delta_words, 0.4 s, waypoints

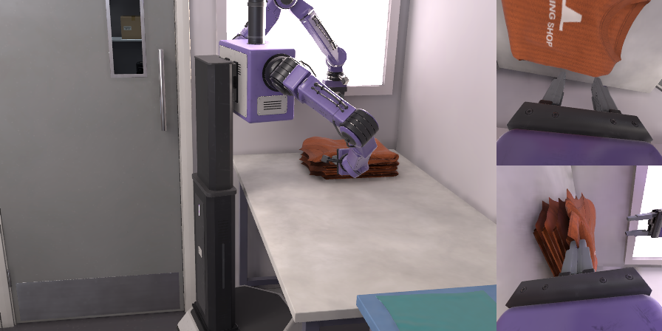R 346 659 2071, -16 22 96, -4 -98 22, 4. L 361 513 2324, 0 100 1, -99 0 -16, 50. Base. Camera 744, 0 31 95, 100 -1 0

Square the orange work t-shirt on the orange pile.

R left 2 down 1 away 13 close 4 L right 0 B500500500
